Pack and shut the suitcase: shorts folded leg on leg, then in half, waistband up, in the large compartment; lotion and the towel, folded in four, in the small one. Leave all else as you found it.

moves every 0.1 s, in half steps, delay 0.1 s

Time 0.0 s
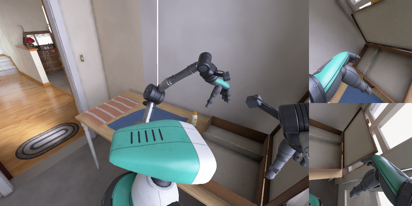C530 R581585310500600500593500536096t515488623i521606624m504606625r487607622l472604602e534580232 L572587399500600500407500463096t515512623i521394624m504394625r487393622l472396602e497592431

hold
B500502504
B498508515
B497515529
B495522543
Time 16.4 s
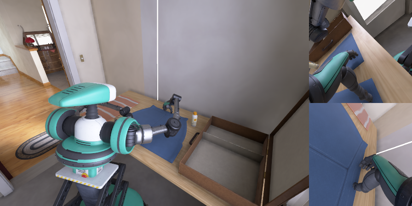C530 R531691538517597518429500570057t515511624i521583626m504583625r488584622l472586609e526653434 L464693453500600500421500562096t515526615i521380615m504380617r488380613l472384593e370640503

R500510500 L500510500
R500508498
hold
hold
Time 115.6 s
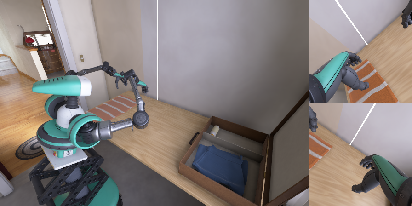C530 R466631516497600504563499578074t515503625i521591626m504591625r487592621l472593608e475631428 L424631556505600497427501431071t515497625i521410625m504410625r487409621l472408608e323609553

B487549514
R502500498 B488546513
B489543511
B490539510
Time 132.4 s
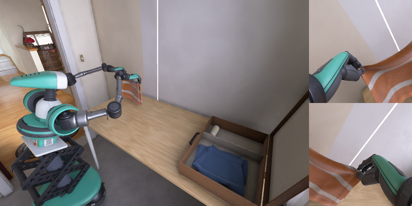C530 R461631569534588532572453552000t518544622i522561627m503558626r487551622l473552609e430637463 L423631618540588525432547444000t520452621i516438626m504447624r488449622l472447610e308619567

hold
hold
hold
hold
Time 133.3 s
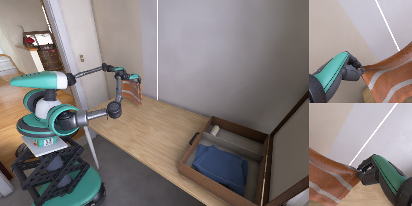C530 R461631569534588532572453552000t518544622i522561627m503558626r487551622l473552609e430637463 L423631618540588525432547444000t520452621i516438626m504447624r488449622l472447610e308619567

hold
hold
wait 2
R502488500e500488498 L500488500
R502478498 L502478502
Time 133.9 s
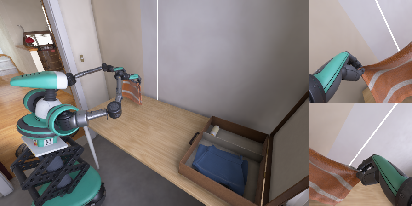C530 R461631569534588532572453552000t518544622i522561627m503558626r487551622l473552609e430637463 L423631618540588525432547444000t520452621i516438626m504447624r488449622l472447610e308619567

R501470496 L498470502
R497470493 L490470498e494482497
R482490485 L480488488
R470510476 L469510478
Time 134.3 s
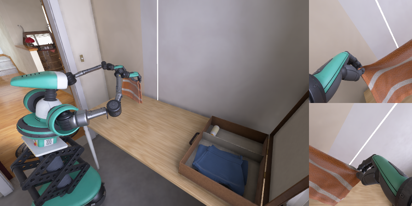C530 R461626569534588532572454552000t518544622i522561627m503558626r487551622l473552609e430634464 L423626619540588525431547444000t520452621i516438626m504447624r488449622l472447610e309617565

R466524474 L466522474
R466524474 L464524473
R466524472 L464524473
R466524472 L464522473
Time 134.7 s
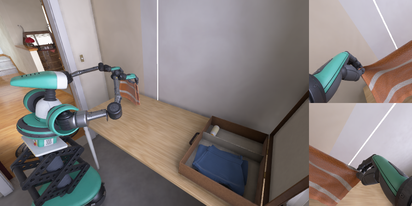C530 R454630564534588532572453552000t518544622i522561627m503558626r487551622l473552609e432637459 L416630614541588525432547444000t520452621i516438626m504447624r488449622l472447610e298617571

R466522474 L464522473498500502500e459498511
R466522474498500502500 L466524474497502504500
R466522474497500504500 L466522474
R466526474 L466526474497500504500
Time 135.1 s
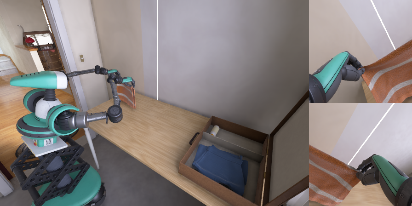C530 R447635558534588532572453552000t518544622i522561627m503558626r487551622l473552609e433639454 L409635608540588525431547444000t520452621i516438626m504447624r488449622l472447610e288617573

R468524474498500502500 L466524474
R468524476497500504500 L466524474497500504500
R468526476e503504484 L468526476
R470530476498500502500e503504482 L470530476497500504500e471502503
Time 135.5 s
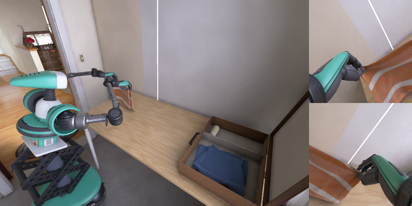C530 R440641552532589531573456552000t518544622i522561627m503558626r487551622l473552609e434642450 L401641602538589523430545444000t520452621i516438626m504447624r488449622l472447610e280619575

R472532477497500504500 L472532477497500504500
R471532479497500504500 L471532479497500504500
R473532479497500504500 L473534481497500504500
R473534479 L473534479
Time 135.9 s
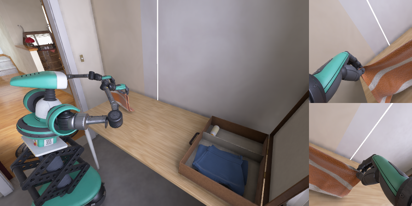C530 R433648547531590530573458553001t518544622i522561627m503558626r487551622l473552609e434644446 L395648597536591522429542443000t520452621i516438626m504447624r488449622l472447610e274621576

R473536479497500504500 L473536479497502504500
R475536479 L473536481
R475536481495500503500 L475536481497500504500
R475536481 L475536479497500504500
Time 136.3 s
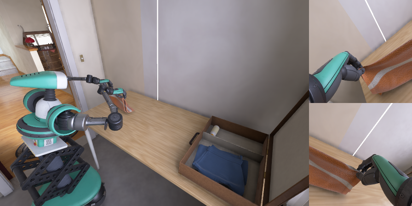C530 R427655543529591529574460554001t518544622i522561627m503558626r487551622l473552609e434647443 L389656593535591520428540443000t520452621i516438626m504447624r488449622l472447610e269624576

R475536481497500504500 L473536479497500504500e480506498
R475536479497500504500 L473536479497500504500
R473534479497500504500 L475532481497500504500
R473536479495500503500e502506490 L475536481497500506500
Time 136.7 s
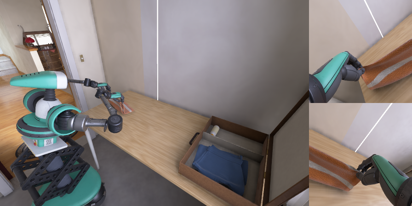C530 R422663539527593527575463554001t518544622i522561627m503558626r487551622l473552609e434650441 L383663589533593519427538442000t520452621i516438626m504447624r488449622l472447610e264626576

R473536479497500504500 L473536481497500504500
R473534479497500504500 L473536479497500504500
R473534479495498503500 L473534479497500504500
R475534481495500503500 L473534479497500504500
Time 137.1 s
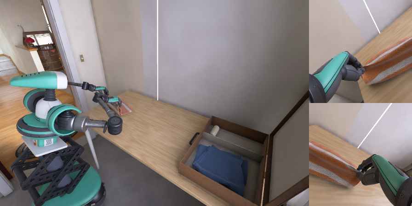C530 R416671534524594525576466555001t518544622i522561627m503558626r487551622l473552609e434652439 L377672584530594517427534441000t520452621i516438626m504447624r488449622l472447610e260630576

R475534481497500506500 L473534479495500505500e482506497
R473536479497500506500 L473534479e487504496
R473536479497500504500 L473534479497500504500
R473534479497500504500 L473536481497500506500
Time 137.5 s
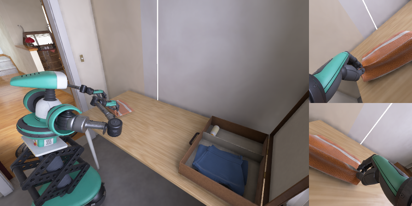C530 R410679530521595522577470556001t518543622i522560627m503558626r487551622l473552609e433655438 L372679580528595515426531441000t520452621i516438626m504447624r488449622l472447610e256631575

R473536479495500503500 L475536481497502506500
R477534482495500503500 L475534481497500504500
R482526487497500504500 L480524484497500504500
R489514492 L487516492497500504500
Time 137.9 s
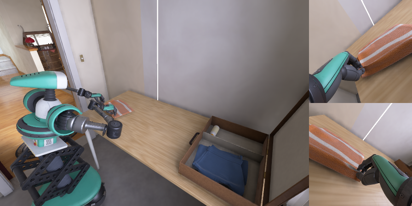C530 R404687525519596520577473557001t518543622i522560627m503557626r487551622l473552609e432658437 L366687575525596513424527441000t520452621i516438626m504447624r488449622l472447610e253635575

R494508497500500502500
L498502498
R500500500
hold
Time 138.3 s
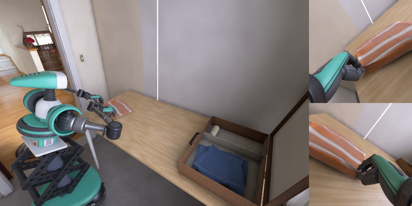C530 R403689524517596520578474557001t518543622i522560627m503557626r487551622l473552609e432659437 L364689574523597512424526440000t520452621i516438626m504447624r488449622l472447610e252635574

hold
hold
L502500500
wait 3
R504490503 L504492503500500498500
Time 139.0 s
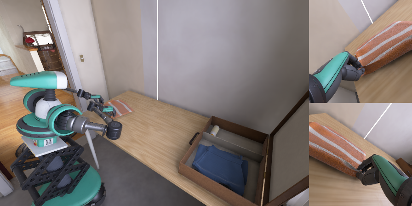C530 R403689524517596520578474557001t518543622i522560627m503557626r487551622l473552609e432659437 L364689574523597512424526440000t520452621i516438626m504447624r488449622l472447610e252635574

R509480506500500498500e506486501 L511480508
R516468511503500496500 L518468513503500496500
R522460516503500496500 L522460516
R523456518503500496500 L523458518503500496500
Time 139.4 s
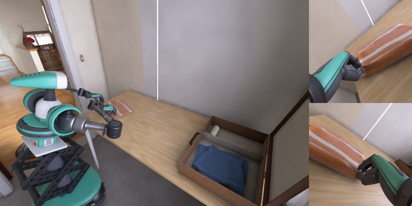C530 R405685526519596520577473557001t518543622i522560627m503557626r487551622l473552609e432657437 L367686576525596512424527441000t520452621i516438626m504447624r488449622l472447610e253634575

R525456519503500496500 L523458518503500496500e516480503
R525458519505500497500 L525458519503498496500e518478503
R525458519505500497500 L525458519503498496500e516480503
R525458519503500496500 L525458519505500495500
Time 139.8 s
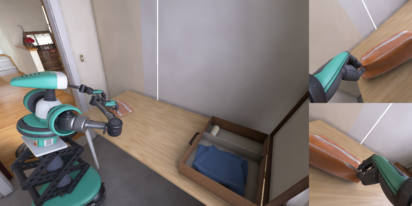C530 R410676530521595522577470556000t518543622i522560627m503557626r487551622l473552609e433654439 L372677580527595514425530441000t520452621i516438626m504447624r488449622l472447610e257630575

R525460521503500496500 L525460521
R527460521503500496500 L527460521503500496500
R525460519503500496500 L527458521503500496500
R525460519503500496500e503480509 L527458519503500496500
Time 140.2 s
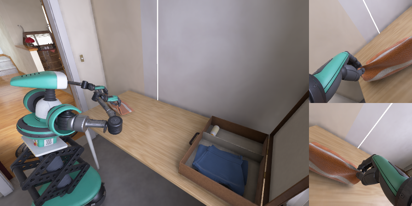C530 R416667534524594524576467556000t518544622i522560627m503558626r487551622l473552609e434651440 L378668585530594516426534441000t520452621i516438626m504447624r488449622l472447610e261627576

R527458521505500497500 L525460519503500496500
R527460521505500497500 L525460519503500496500
R527460519503500496500 L527460521503498496500
R525458519503500496500 L527460521503498496500
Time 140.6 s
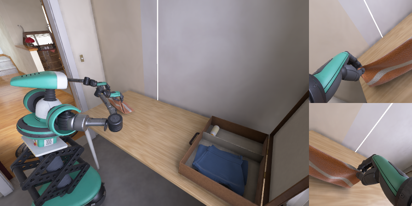C530 R422659539526593526575464555000t518544622i522560627m503558626r487551622l473552609e434647442 L384659589532593518427536442000t520452621i516438626m504447624r488449622l472447610e265625576

R525460521503500496500 L527460521503500496500e523480498
R527460521503500496500 L527458521503500496500
R527460519503500496500 L525458519503500496500
R527460519503502496500 L525460519503500496500
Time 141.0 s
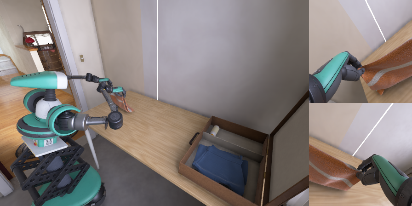C530 R428650544528592527574461555000t518544622i522561627m503558626r487551622l473552609e434645445 L390650594534592520428539442000t520452621i516438626m504447624r488449622l472447610e270621576

R527460521503502496500 L527460521503500496500
R527460521505500497500e498480512 L529460521503500496500
R527460521 L529462521503498496500
R529462519503500496500 L527462519503498496500
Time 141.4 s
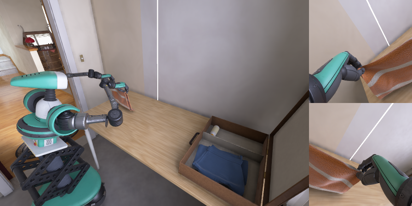C530 R434642548530591529574458553000t518544622i522561627m503558626r487551622l473552609e434642449 L396642598536591521429541443000t520452621i516438626m504447624r488449622l472447610e276619575

R529464521503500496500 L529464521503500496500
R528464523503500496500 L530464524503500496500
R530464524 L530464524503500496500
R532468524502500498500 L532468524503500496500
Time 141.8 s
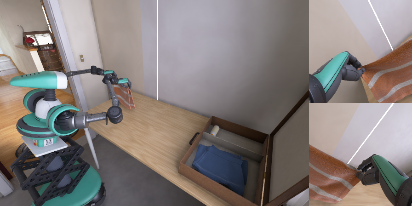C530 R440634553532590530573456553000t518544622i522561627m503558626r487551622l473552609e433639452 L402634603538590523430544444000t520452621i516438626m504447624r488449622l472447610e283616574

R534472524503500496500 L534472526e538486491
R536478527503500496500 L536476527
R538480529 L538478529503500496500
R538480529 L540482529
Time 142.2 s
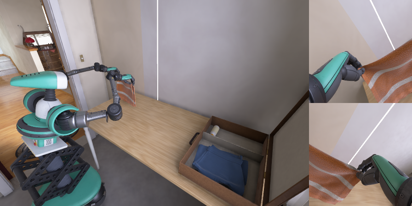C530 R448628559533589531572455552000t518544622i522561627m503558626r487551622l473552609e432636457 L410628609539589523430545444000t520452621i516438626m504447624r488449622l472447610e292614572

R540482529502500498500e493484519 L539482531
R540484529 L539482531
R538486527 L538486529502498498500
R530498524502500498500 L533500522
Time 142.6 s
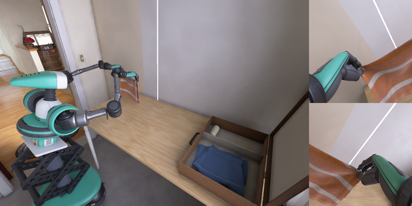C530 R457624565534589532572454552000t518544622i522561627m503558626r487551622l473552609e430633462 L419624616539589524431546445000t520452621i516438626m504447624r488449622l472447610e304615568

R522510516 L521514518
R507530505 L507528507
R495542495 L494540497500500498500
R482542485 L480540486
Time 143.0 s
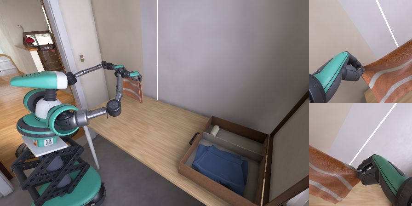C530 R462627569534588532572453552000t518544622i522561627m503558626r487551622l473552609e430634464 L424627619540588525431546444000t520452621i516438626m504447624r488449622l472447610e310617565

R471532479 L471532479e449500525
R473518481 L473518479
R482510487 L482510485
R493504493e501494492 L491504492
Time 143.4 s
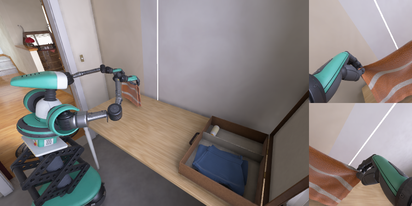C530 R457634566534588533572453552000t518544622i522561627m503558626r487551622l473552609e431639459 L419634616541588525432547445000t520452621i516438626m504447624r488449622l472447610e301618570

R498502498
hold
hold
hold
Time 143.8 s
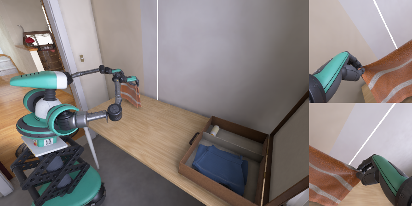C530 R456635565534588532572453552000t518544622i522561627m503558626r487551622l473552609e432639458 L418635615540588525431547445000t520452621i516438626m504447624r488449622l472447610e300618570

hold
hold
L500496498
hold
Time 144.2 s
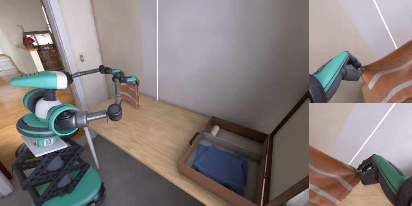C530 R456635565534588532572453552000t518544622i522561627m503558626r487551622l473552609e432639458 L418635615540588525431547445000t520452621i516438626m504447624r488449622l472447610e300618570

hold
L498498500
hold
hold
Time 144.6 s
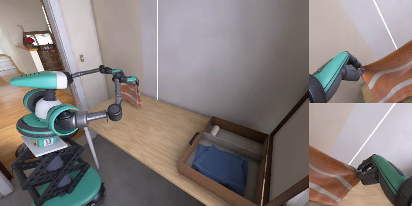C530 R456635565534588532572453552000t518544622i522561627m503558626r487551622l473552609e432639458 L418635615540588525431547445000t520452621i516438626m504447624r488449622l472447610e300618570

hold
hold
B495500500
B482500500
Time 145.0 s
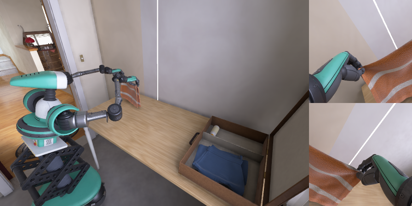C530 R456635565534588532572453552000t518544622i522561627m503558626r487551622l473552609e432639458 L418635615540588525431547445000t520452621i516438626m504447624r488449622l472447610e300618570

B466500500
B454499500
B448499500
B450500500
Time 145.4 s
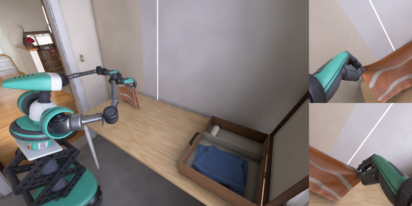C530 R449635555534588532572453552000t518544622i522561627m503558626r487551622l473552609e424639448 L411635605540588524431547444000t520452621i516438626m504447624r488449622l472447610e292618560

B460500500
B476500500
B491500500
hold
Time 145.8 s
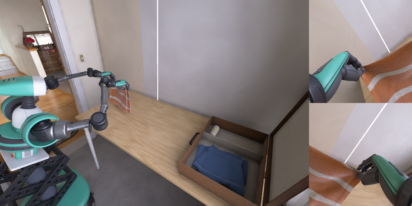C530 R437634540535588533571453552000t518544622i522561627m503558626r487551622l473552609e413639434 L399634590541588525432548445000t520452621i516438626m504447624r488449622l472447610e281618546

hold
hold
L497492495
hold
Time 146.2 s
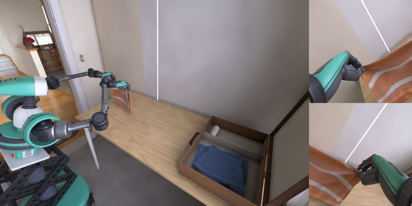C530 R438635541534588532572453552000t518544622i522561627m503558626r487551622l473552609e413639434 L400635591540588525431547444000t520452621i516438626m504447624r488449622l472447610e281618546

hold
hold
hold
hold
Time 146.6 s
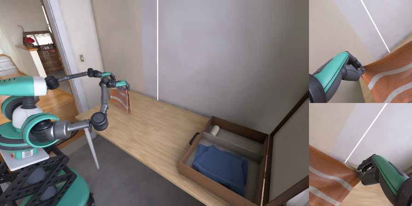C530 R438635541534588532572453552000t518544622i522561627m503558626r487551622l473552609e413639434 L400635591540588525431547445000t520452621i516438626m504447624r488449622l472447610e281618546

hold
hold
hold
hold
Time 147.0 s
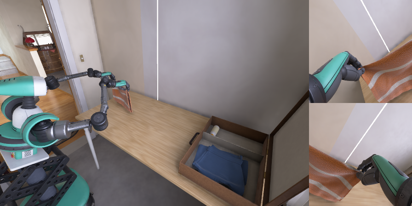C530 R438635541534588532572453552000t518544622i522561627m503558626r487551622l473552609e413639434 L400635591540588525431547445000t520452621i516438626m504447624r488449622l472447610e281618546

hold
hold
hold
hold
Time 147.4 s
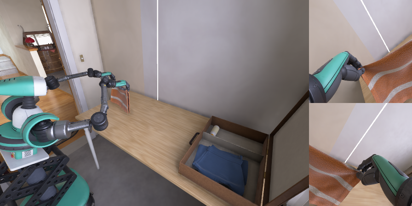C530 R438635541534588532572453552000t518544622i522561627m503558626r487551622l473552609e413639434 L400635591540588525431547445000t520452621i516438626m504447624r488449622l472447610e281618546

hold
hold
hold
hold
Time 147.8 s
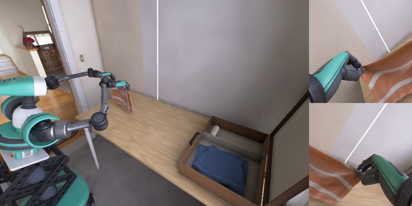C530 R438635541534588532572453552000t518544622i522561627m503558626r487551622l473552609e413639434 L400635591540588525431547445000t520452621i516438626m504447624r488449622l472447610e281618546

hold
hold
hold
hold
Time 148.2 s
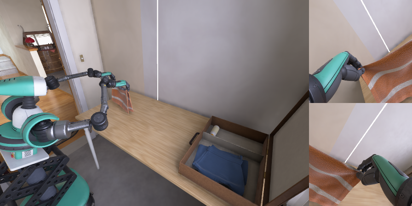C530 R438635541534588532572453552000t518544622i522561627m503558626r487551622l473552609e413639434 L400635591540588525431547445000t520452621i516438626m504447624r488449622l472447610e281618546

hold
hold
hold
hold
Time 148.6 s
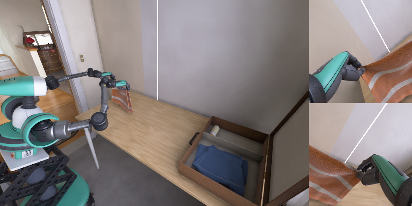C530 R438635541534588532572453552000t518544622i522561627m503558626r487551622l473552609e413639434 L400635591540588525431547445000t520452621i516438626m504447624r488449622l472447610e281618546

hold
hold
hold
hold
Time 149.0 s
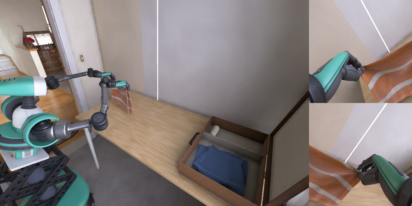C530 R438635541534588532572453552000t518544622i522561627m503558626r487551622l473552609e413639434 L400635591540588525431547445000t520452621i516438626m504447624r488449622l472447610e281618546

hold
hold
hold
hold
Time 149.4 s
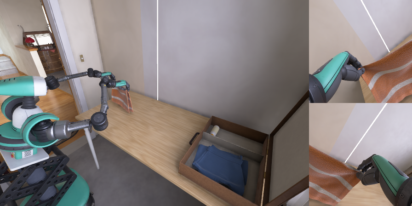C530 R438635541534588532572453552000t518544622i522561627m503558626r487551622l473552609e413639434 L400635591540588525431547445000t520452621i516438626m504447624r488449622l472447610e281618546

hold
hold
hold
hold
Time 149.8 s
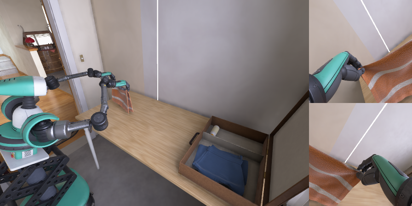C530 R438635541534588532572453552000t518544622i522561627m503558626r487551622l473552609e413639434 L400635591540588525431547445000t520452621i516438626m504447624r488449622l472447610e281618546

hold
hold
hold
hold
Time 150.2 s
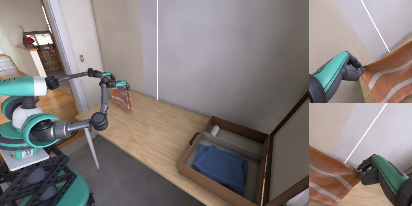C530 R438635541534588532572453552000t518544622i522561627m503558626r487551622l473552609e413639434 L400635591540588525431547445000t520452621i516438626m504447624r488449622l472447610e281618546

R493500495 L491500494
R483502491 L484502489
R475504483500500502500 L472504485498500502500
R469508478498500502500 L467506480
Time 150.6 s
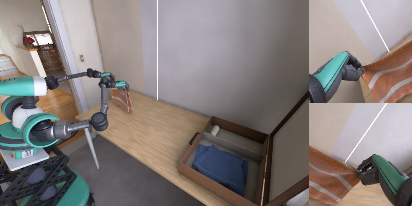C530 R436635540534588533572453552000t518544622i522561627m503558626r487551622l473552609e413639433 L398635590540588525431547445000t520452621i516438626m504447624r488449622l472447610e279618547

R465510478498498502500 L465508478
R465510478 L466510476500500502500
R468508476498500502500 L466510476
R468510476 L468510476498500502500e467492504
